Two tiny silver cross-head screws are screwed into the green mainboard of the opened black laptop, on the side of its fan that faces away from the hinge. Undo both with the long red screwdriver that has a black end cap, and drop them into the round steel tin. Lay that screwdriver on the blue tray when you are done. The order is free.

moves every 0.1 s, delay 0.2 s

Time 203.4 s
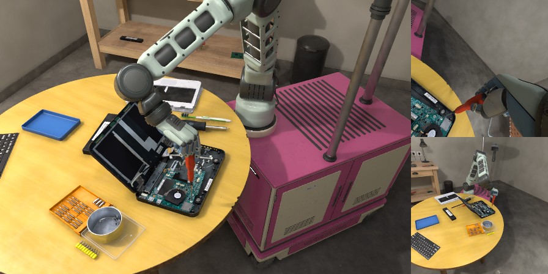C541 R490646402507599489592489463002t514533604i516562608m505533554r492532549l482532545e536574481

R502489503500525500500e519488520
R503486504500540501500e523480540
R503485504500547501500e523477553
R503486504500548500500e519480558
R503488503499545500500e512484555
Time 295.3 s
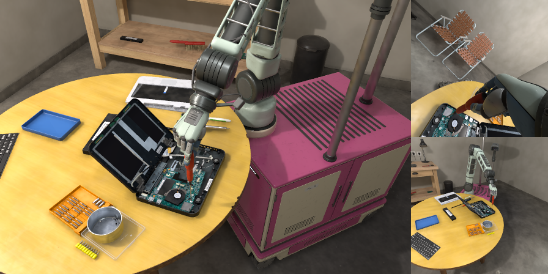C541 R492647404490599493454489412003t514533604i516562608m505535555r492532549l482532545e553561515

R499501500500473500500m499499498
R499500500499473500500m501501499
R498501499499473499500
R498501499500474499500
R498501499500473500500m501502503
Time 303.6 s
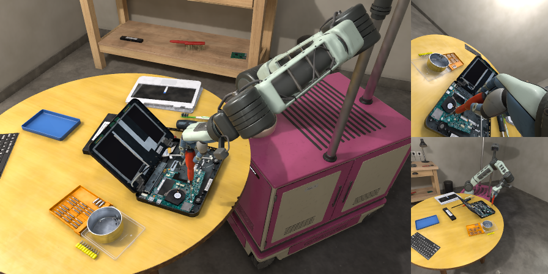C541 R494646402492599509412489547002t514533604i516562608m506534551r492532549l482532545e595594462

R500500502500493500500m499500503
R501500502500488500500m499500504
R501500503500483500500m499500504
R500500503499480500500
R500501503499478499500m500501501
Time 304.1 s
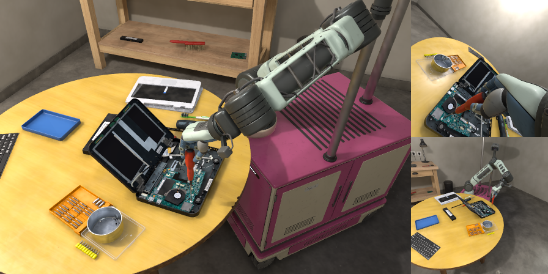C541 R494646402491599509408488537002t514533604i516562608m504534554r492532549l482532545e596592466

R500500503500478500500m501501499
R501500503500478500500m501500497
R501500502500478500500m501500496
R500500503500478500500m501500496
R499500503500478500500m501499497
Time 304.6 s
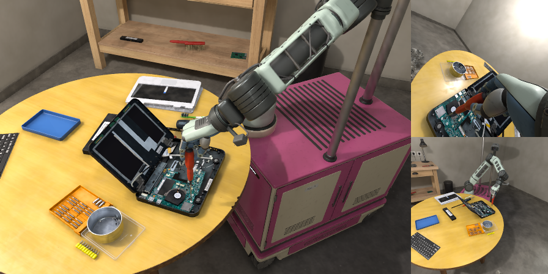C541 R494646403489599505401489499003t514533604i516562608m505534555r492532549l482532545e594581480

R499500503499478500500m500499499
R499500502499478500500m499498502
R500500502500478500500
R499500503500478500500
R500500503500479500500
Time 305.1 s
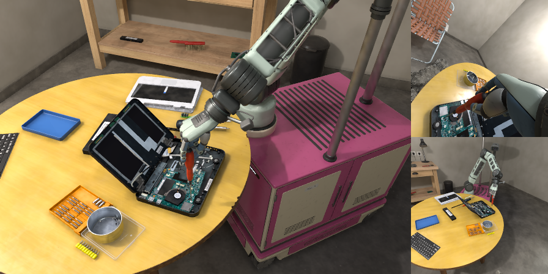C541 R493646403488599500409489460002t514533604i516562608m505533551r492532549l482532545e583571495

R499500502500478500500
R499500502500478500500
R499500502500478499500m500502501
R499500502500479499500m500504502
R498501502500479500500
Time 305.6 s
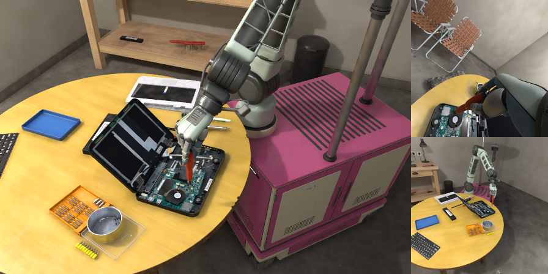C541 R492647404489599495433489427002t514533604i516562608m505532553r492532549l482532545e563563511

R499500502500478500500m500503502
R499500501500478500500m500501501
R499500501500478500500m500499500
R499500500500478500500
R499501499500478499500
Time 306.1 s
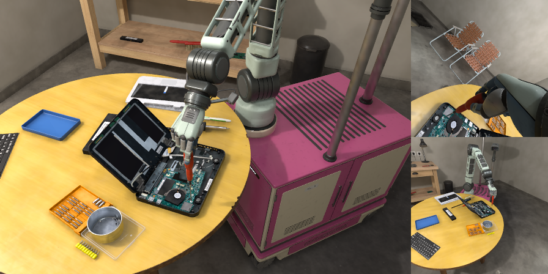C541 R492647404492599491466489407004t514533604i516562608m505536555r492532549l482532545e550561517

R499501499500478499500
R499501500500478500500m500498499
R499501500500478500500m500497498
R499501499500478500500m500496498
R498501499500478500500
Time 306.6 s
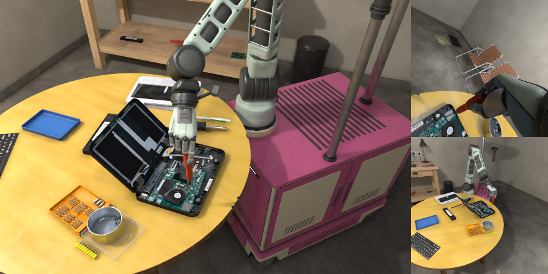C541 R491647404496599488506489401003t514533604i516562608m505535554r492532549l482532545e547562511

R499501499501478500500
R499501499501478499500m500501500
R499501498501478499500
R500502498500478500500
R500501499500478500500m500502501
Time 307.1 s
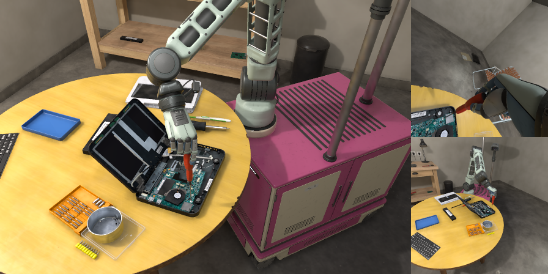C541 R490647403501599488545489412001t515533604i516562608m505532553r492532549l482532545e544565500

R500501499501479500500m500503502
R500501498501478500500m500504502
R500501499501478500500m500503502
R500501499501478500500m500501501
R501501499501478500500m500498501
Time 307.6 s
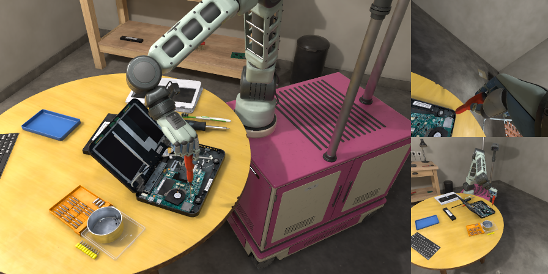C541 R490647402506599488577488437003t514533604i516562608m505535554r492532549l482532545e540570487

R501501498501479500500
R500501499501482500500m500496498
R500501499501486500500m500496498
R501501500501490500500
R501501501501494500500m499498497
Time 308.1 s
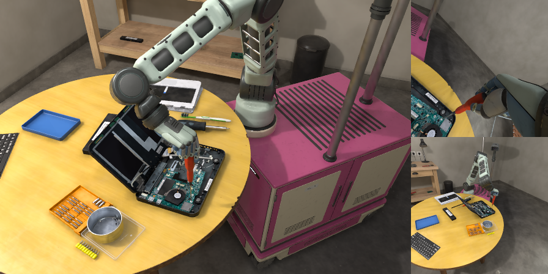C541 R490646401509599491595488470003t515533604i516562608m505534555r492532549l482532545e535576477

R501501501m499500497
Rm499502498
hold
hold
R501499501
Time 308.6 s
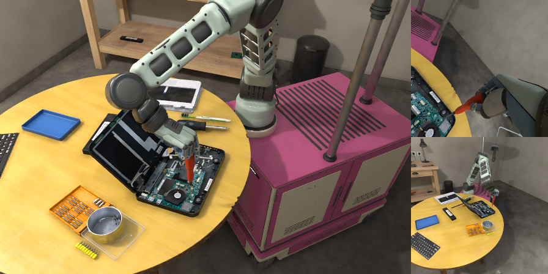C541 R490646401511599493597488480002t515533604i516562608m504532552r492532549l482532545e534578474

R501496501
R500493501e506501497
R500490501500501501500m502501504e508501496
R502491501500507500500e512498499
R501490503500516500500m502500505e517495504
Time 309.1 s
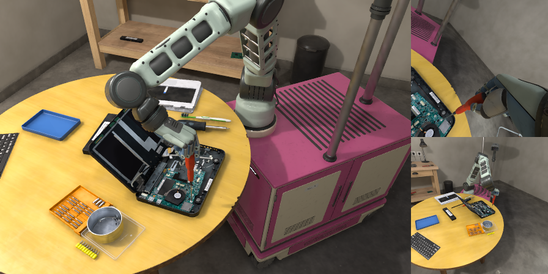C541 R490646401510599493597488479002t515533604i516562608m504533552r492532549l482532545e535578474

R501487504500529500500m500500501e527489513
R502484505500542501500m499500499
R503484506500548501500m498500496
R502485506500548500500
R503487505500545500500m500500499e519479556
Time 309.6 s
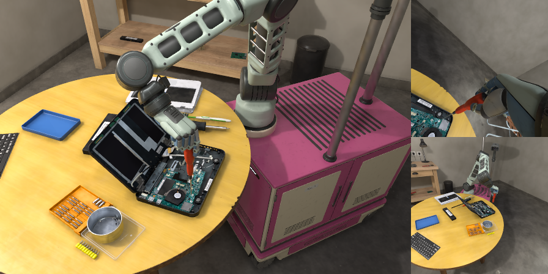C541 R490640402506599490580489441003t514533604i516562608m505534556r492532549l482532545e546573480

R504490504500541501500e512483555
R504493503500536501500m501500501e506487547
R504496501500529501500m501499502
R503497500500524501500m500500501
R503497500500523501500
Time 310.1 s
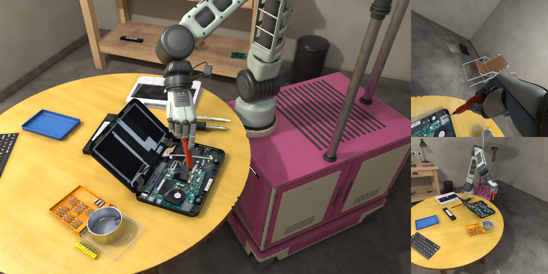C541 R491634404497599489513490401003t514533604i516562608m505534553r492532549l482532545e555563508

R503498500500524500500
R504500500500526500500
R504501499500529501500e552509477
R504500499500531501500e559516468
R504504499500536500500e568527454
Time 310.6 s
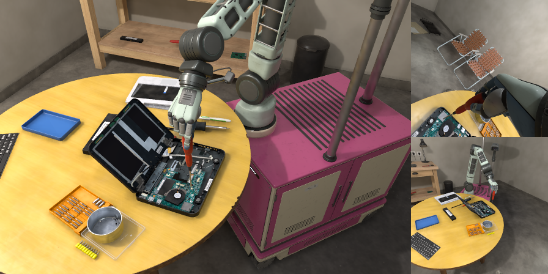C541 R492634404492599492467490406003t514533604i516562608m505534554r492532549l482532545e563562513

R504507498500542500500e571538443
R502506498500531500500e547532456
R501502499500514500500e519516479
R500500501500503500500
hold
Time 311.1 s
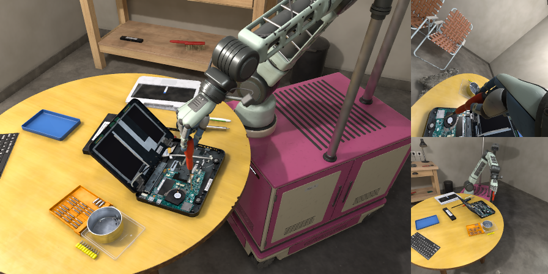C541 R493636404488599498419489443003t514533604i516562608m505534554r492532549l482532545e594576492

hold
hold
Re492494507
R501498501e483487515
Re478485518
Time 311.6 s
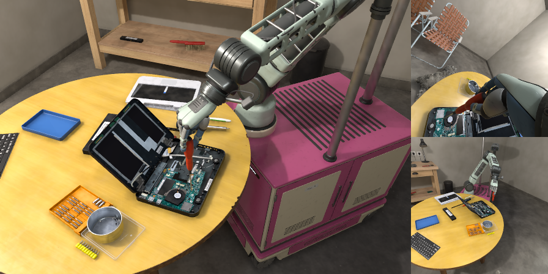C541 R493636403488599498417489445003t514533604i516562608m505534554r492532549l482532545e595577490

R501499500e477486518
Re475486517
Re475487517
R501499501500503500500e485493509
R501501500500508500500e503503494
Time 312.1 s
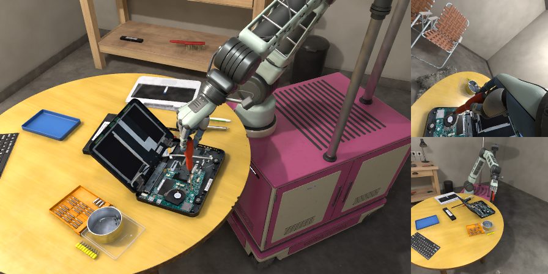C541 R493637403488599498417489445003t514533604i516562608m505534554r492532549l482532545e584570499

R501504499500516500500
R502508498500528500500
R502511498500534501500e534533451
R502511497500534501500e516526459
R500508499500529500500e507521466
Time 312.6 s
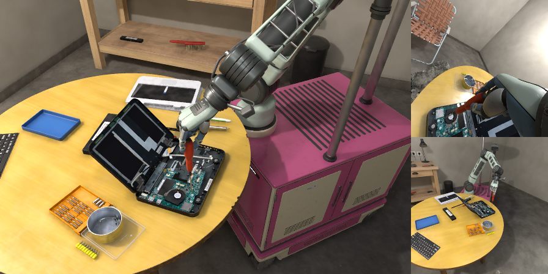C541 R493638403489599501406490468003t514533604i516562608m505534554r492532549l482532545e590574491

R500505499500521500500e506519472
R501503500500514501500e505515480
R500501501500508500500e503509488
R501500500500504500500e501505494
hold
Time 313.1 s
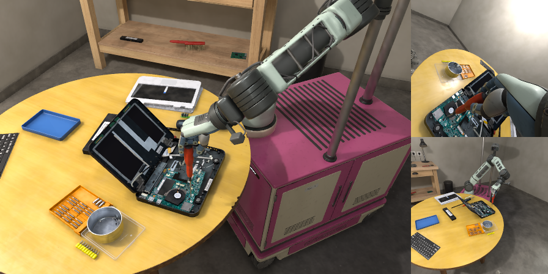C541 R493643402489599506402488514003t514533604i516562608m505534554r492532549l482532545e596586474

R500499501
hold
hold
hold
R500500501
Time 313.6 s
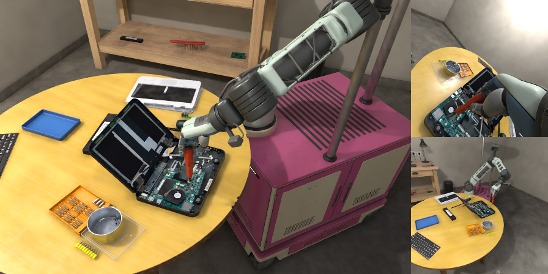C541 R493643402489599507402488517003t514533604i516562608m505534554r492532549l482532545e596587473

R500501501
R500502501
R500503501
R500503501
R501502501
hold
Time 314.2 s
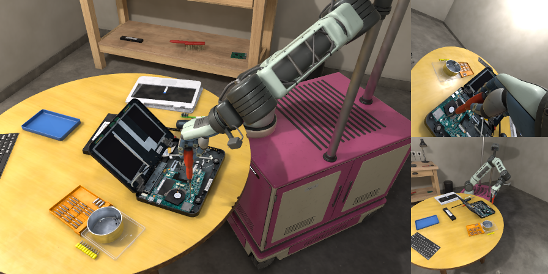C541 R493645402489599507402488517003t514533604i516562608m505534554r492532549l482532545e596587472

hold
hold
R501499501
hold
R501499500
R501500500
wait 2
R501499501
